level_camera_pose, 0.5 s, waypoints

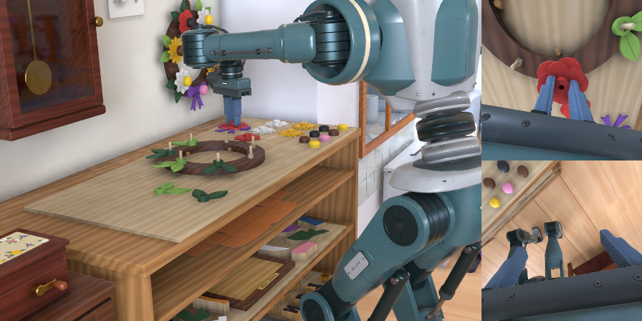R 415 219 1820, 0 100 0, 82 0 57, 110. L -36 399 1764, 0 100 0, -66 0 75, 21. Base. Camera 492, -1 28 96, 100 4 0
R604555705500600500582500557110 L491600691500600500434500575021 B500500500

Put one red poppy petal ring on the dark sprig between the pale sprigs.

L457598672501600500441500581000
